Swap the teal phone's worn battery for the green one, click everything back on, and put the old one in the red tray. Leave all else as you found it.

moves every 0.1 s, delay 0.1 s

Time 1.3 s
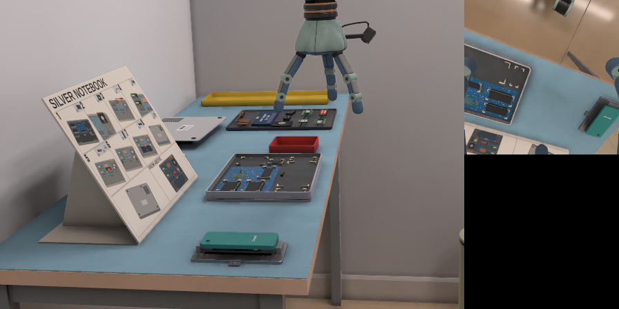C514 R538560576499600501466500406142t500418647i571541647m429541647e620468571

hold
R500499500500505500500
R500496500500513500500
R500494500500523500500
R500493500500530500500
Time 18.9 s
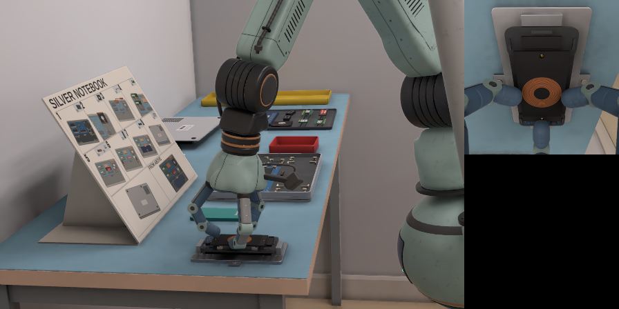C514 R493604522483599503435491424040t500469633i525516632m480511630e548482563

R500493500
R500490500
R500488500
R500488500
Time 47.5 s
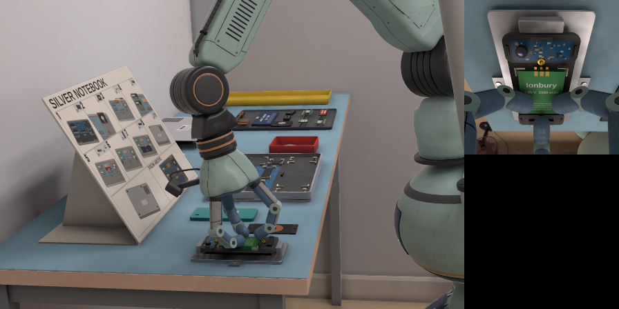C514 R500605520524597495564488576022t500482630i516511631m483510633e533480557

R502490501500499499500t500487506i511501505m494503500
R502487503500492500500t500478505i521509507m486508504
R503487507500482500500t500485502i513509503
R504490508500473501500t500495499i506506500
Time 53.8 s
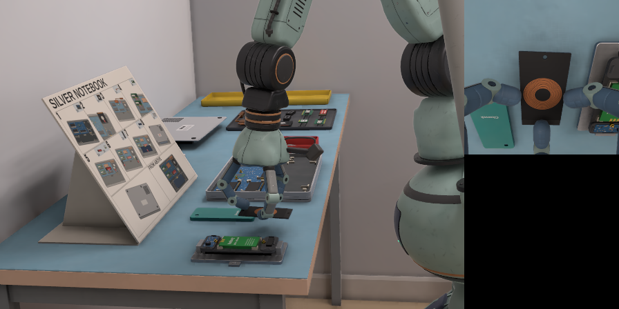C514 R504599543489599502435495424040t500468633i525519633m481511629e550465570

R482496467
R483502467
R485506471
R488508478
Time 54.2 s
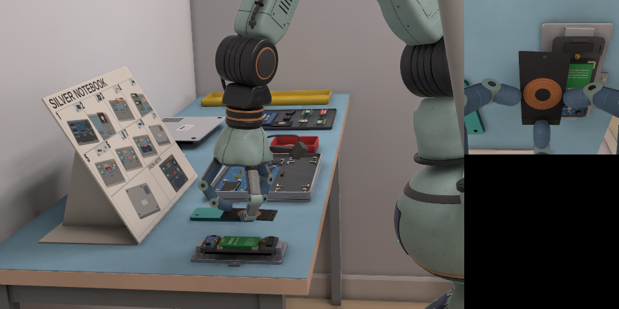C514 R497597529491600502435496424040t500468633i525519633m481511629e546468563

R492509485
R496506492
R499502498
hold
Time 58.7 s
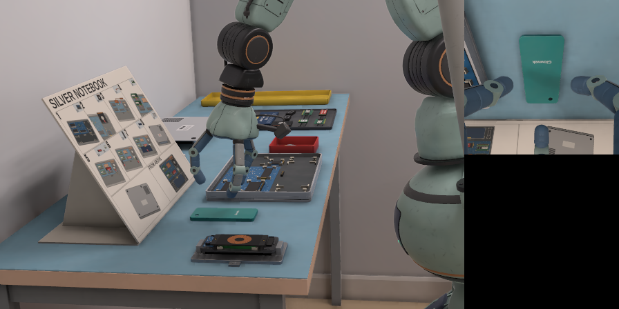C514 R491593567480598504435490425070t500457645i537522646m463521645e554462580

R492511502
R490516502
R490518502
R492518501
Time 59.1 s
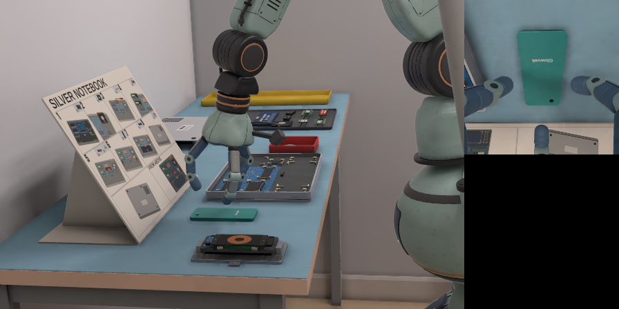C514 R489597568480598505435490425070t500457645i537522646m463522645e549465579

R494516501
R496512501
R499509501t500504496i495496493m505497493
R500506500t500509492i490493487m511494487
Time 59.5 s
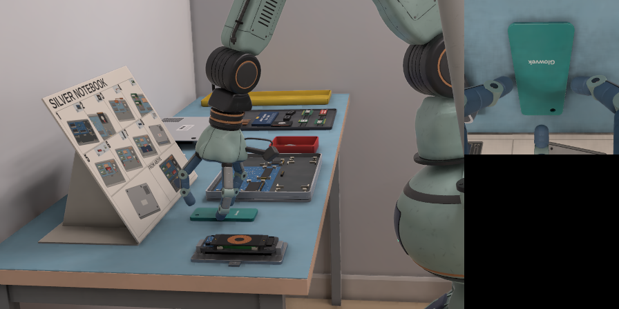C514 R486604568480598504435490425070t500457645i537522646m463522645e542469578

Rt500511488i490494488
R500502500t500510492i501500500m505497496
R500503500t500506500i500498503m499501504
Rt500501504i495494501m501499504
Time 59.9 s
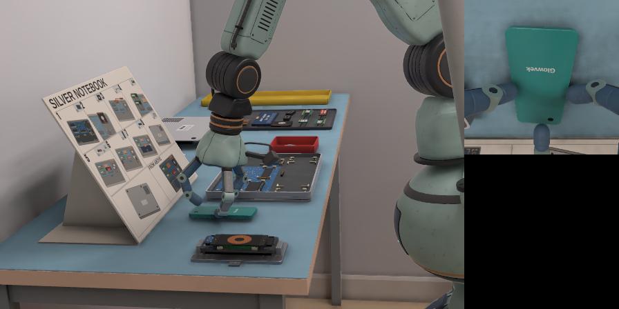C514 R486606568480598504435490425052t500465636i531520636m473516634e541470578

R500502500t500500504i488490497m504497501
Rt500502501
R500503501t500506496i489491493m505497495
Ri489491493
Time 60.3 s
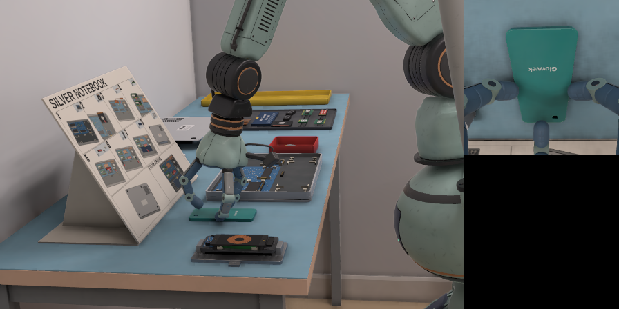C514 R486606568480598504435490425052t500465640i532520639m475514637e541470578

hold
R500502500
hold
hold
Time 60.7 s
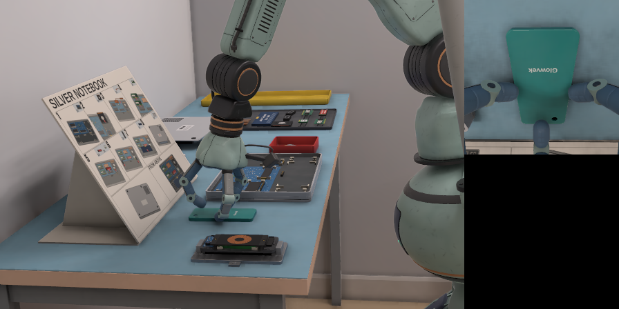C514 R486607568480598504435490425049t500465638i531521637m479512633e540470578

R500497500
R500492499t500505499m500501501
R501483494
R502475486
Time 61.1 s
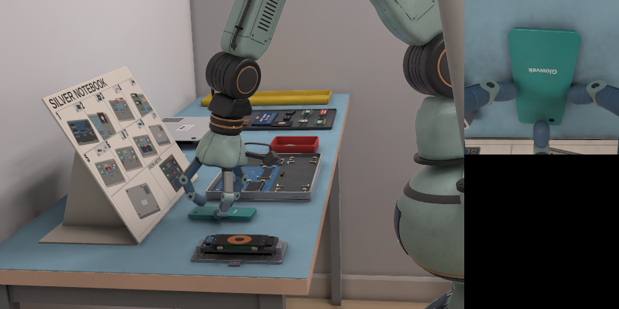C514 R486605568480598505435490425049t500463639i529521636m479512633e541470578

R505474473t500509497i494490497
R506478462
R507486455
R507493452
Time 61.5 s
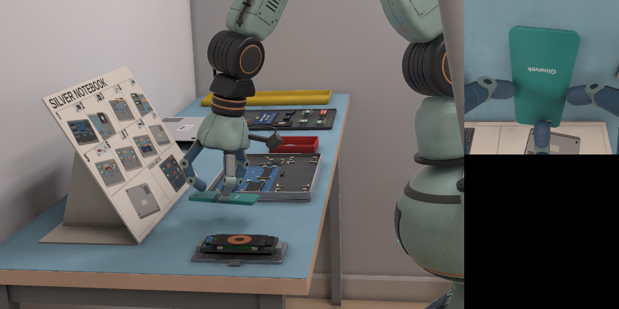C514 R487595557480598505435490425049t500462639i528520636m479513633e549465575

R507499451i495489496
R508502452
R507503456
R506505461500499499500
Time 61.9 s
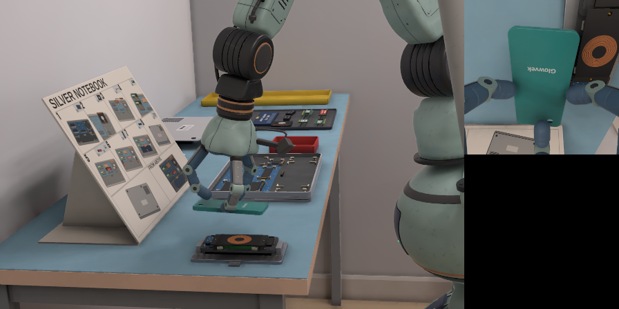C514 R490593536480598505435490425050t500462639i529520636m479513633e548466567

R505508469
R503509478
R502506489
hold
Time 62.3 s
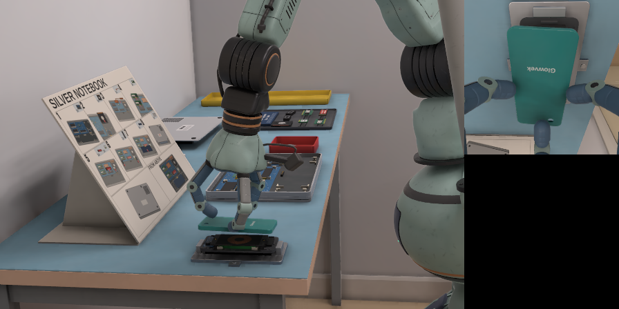C514 R493596522481598505435491424050t500462639i529520636m479513633e546470559

Ri494488496
hold
hold
R499504499503498498500
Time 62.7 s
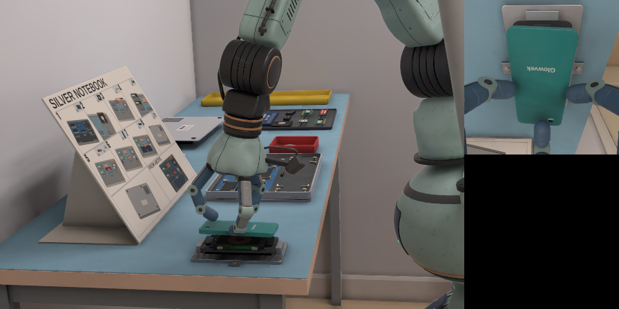C514 R493597522481598505435491424050t500462639i530519636m479513633e545470558

R499509498505496496500
R499511498504497497500
R499509499502499499500
R500506500
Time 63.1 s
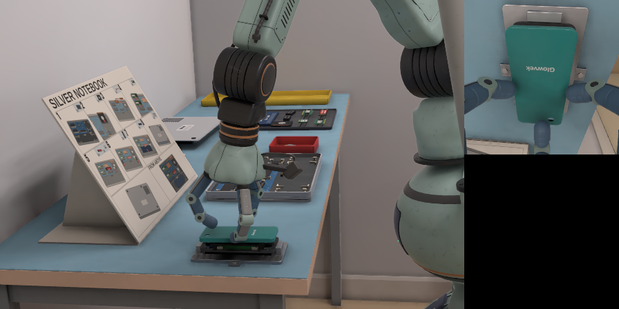C514 R492600521484598509438497422050t500461640i530519636m479513633e543473556

R500504500
hold
hold
Rt500505499i497495499
Rt500499500i499500500
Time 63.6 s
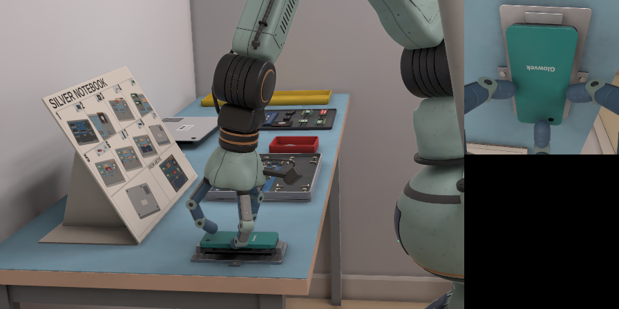C514 R492602521484598509438498422050t500462639i530519636m479513633e542474555

R500500500t500497503i502501503m498501500
R500498500t500494505i504502506m496502500
R500496500t500494506i507503509m489507506
R500495500t500499503i504501505m488507509
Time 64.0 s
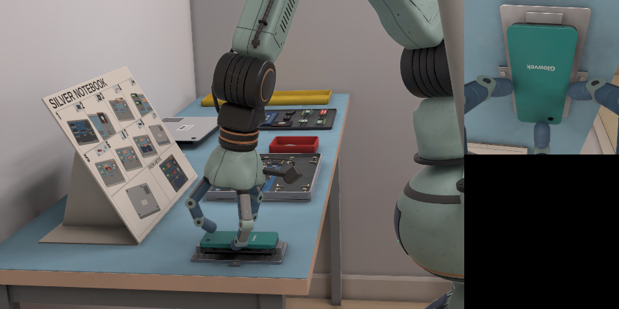C514 R492601521484598509438498422057t500457643i533521641m476514634e542473555

R500493500t500501499i500499499m491505507
R500492500t500507496i494496493m504497494
R500495501500500501500t500517490i490494489m510494492
R501500501499501502500t500516489i490494491m509494493
